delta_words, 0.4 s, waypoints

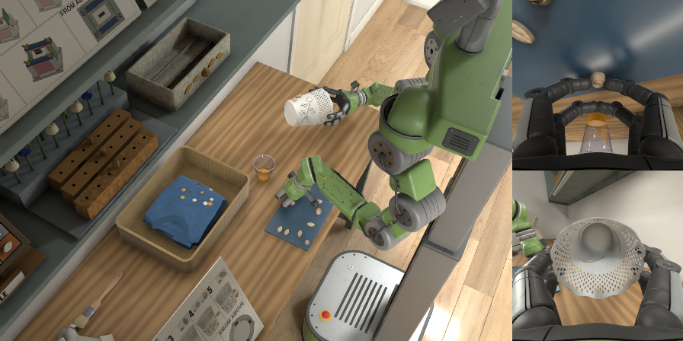R 273 1445 1433, -89 -14 -43, -43 -5 90, 112, tips 18 -65 147, 18 64 147, -18 64 147, -18 -62 147. L 160 1589 1139, -22 94 26, -76 0 -65, 15, tips 19 15 130, 18 -16 131, -18 -6 130, -18 6 129. Base. Camera 1606, 2 78 62, 100 -3 0

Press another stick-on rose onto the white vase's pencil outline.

R right 0 tipaway 0 close 15t499529503i501460501m501459501r501538501 L up 11 away 2 close 15t500491496i500514493m500510494r500490494 B500500500
